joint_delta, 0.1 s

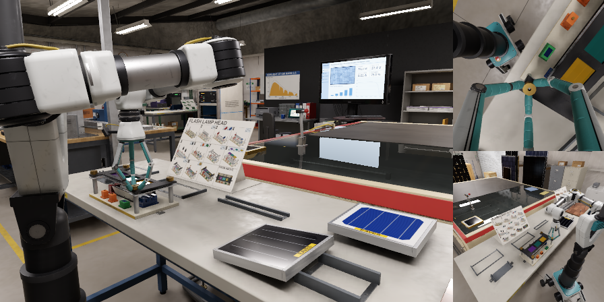R joints 100 -5 -96 111 -84 81 -94, 221 166 99, 0 0 -100, 87 50 0, 20, tips 0 -15 198, 17 7 199, -14 8 198. Torso joints 381. Base. Camera 181 -804 374, 33 93 -18, 94 -34 -2

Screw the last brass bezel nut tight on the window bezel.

R510501488500505483866485t500513495i479493492m515491494 T503 B500500500
